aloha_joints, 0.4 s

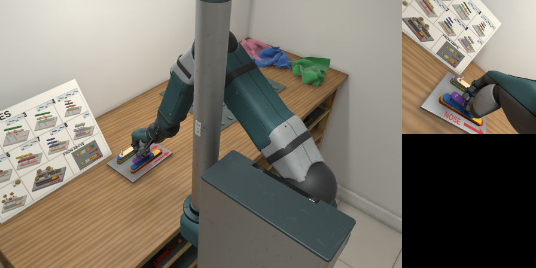R joints -84 49 107 -17 2, 102 585 69, -1 7 -100, 12 99 7, 0, tips 15 42 121, 23 59 125, 6 53 121. Torso joints 720. Base. Camera -465 -149 924, 59 49 -64, 66 -75 3
[-1.472, 0.855, 1.873, -0.305, 0.027, 0.00, 0.015, 0.042, 0.121, 0.023, 0.059, 0.125, 0.006, 0.053, 0.121, 0.720, 0.000, 0.000, 0.000]

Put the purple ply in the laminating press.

[-1.470, 0.874, 1.862, -0.313, 0.027, 0.00, 0.017, 0.053, 0.118, 0.022, 0.051, 0.122, 0.006, 0.052, 0.121, 0.720, 0.000, 0.000, -0.001]
